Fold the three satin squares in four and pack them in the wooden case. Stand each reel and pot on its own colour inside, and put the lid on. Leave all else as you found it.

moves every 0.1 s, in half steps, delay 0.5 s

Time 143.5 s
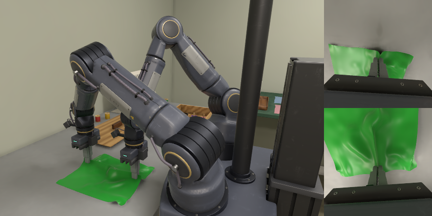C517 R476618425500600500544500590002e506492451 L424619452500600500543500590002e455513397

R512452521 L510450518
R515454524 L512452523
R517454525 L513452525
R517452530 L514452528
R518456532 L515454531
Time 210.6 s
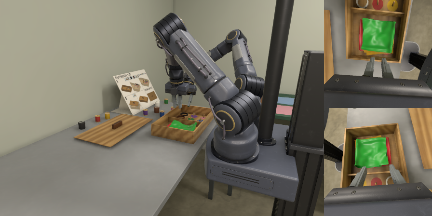C517 R532592566474581447410500544060e603499567 L521582523507598516590501456018e507492443

hold
hold
hold
B501501497
B502503489
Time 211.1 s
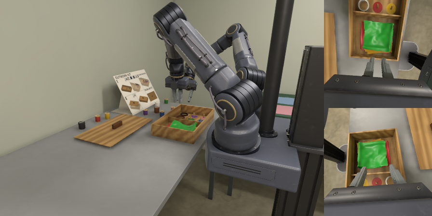C517 R532586566474581447410500544060e602491567 L521576523507599516590500456018e507484444

B504505479
B506507470
B508509461
B510512452
B511513444
B513515437
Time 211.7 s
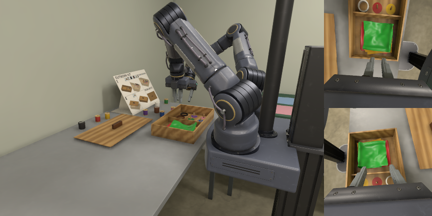C517 R533586566474581448411500545060e603491566 L521575524507599516589501455018e506484444

B515516431
B516518426
B517519420
B517519418
B517519416
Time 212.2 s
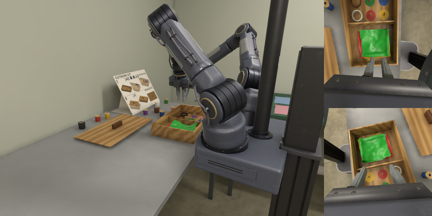C517 R544586571466581452418500558060e615491561 L527575531510598514582500442018e500484455

B518520414
B519521413
B518520415
B517519417
B517519419
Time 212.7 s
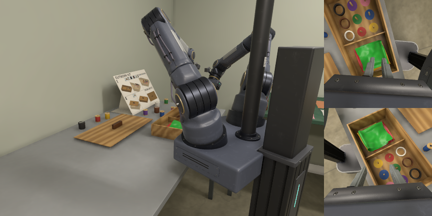C517 R567586576455581463437500577060e632491547 L540575542513598511563500423018e494484475

B516518425
B515517429
B513515436
B512513443
B511512450
